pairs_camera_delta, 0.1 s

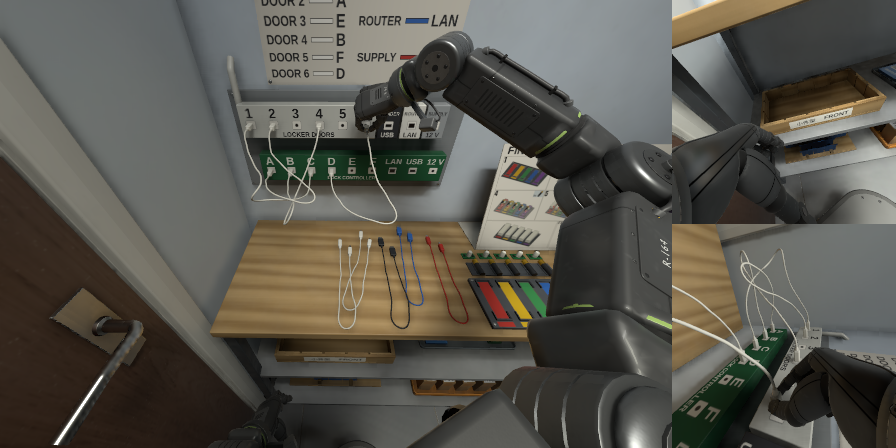R 71 -222 527, 1 9 100, -100 -1 1, 2, tips 14 28 104, 14 48 106, 5 38 53, -9 36 47, -18 35 43. L -103 442 506, 39 76 53, 28 45 -85, 81, tips 13 10 103, 18 -89 104, 3 -90 105, -11 -90 102, -24 -88 86. Base. Head -24 40. Camera 1325, 0 -76 -64

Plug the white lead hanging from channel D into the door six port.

R: position x=+0 y=-4 z=+4 rotation rx=+5.9 ry=+0.3 rz=-0.4 grip=-2 thumb thumb_x=+1 thumb_y=+11 thumb_z=-3 index index_x=+2 index_y=-11 index_z=-4 middle middle_x=+0 middle_y=+0 middle_z=+0 ring ring_x=+0 ring_y=-1 ring_z=+0 little little_x=+0 little_y=+0 little_z=+0 | L: position x=+0 y=+0 z=+0 rotation rx=-0.1 ry=+0.0 rz=+0.0 | base forward=+0 left=+0 turn_left=+0.0 | head pan=+0.1 tilt=+0.0
